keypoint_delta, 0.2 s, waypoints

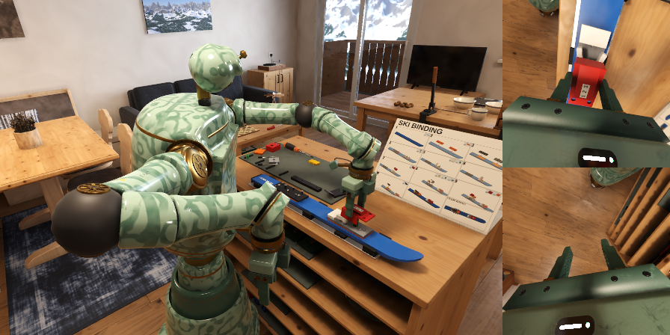R 14 524 478, 0 100 0, 29 0 96, 54. L 303 552 800, -1 100 0, 79 1 61, 49. Base. Camera 653, -2 44 90, 100 4 0

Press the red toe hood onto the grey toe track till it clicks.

R501500501500500498500501498 L501504498491499495508499506
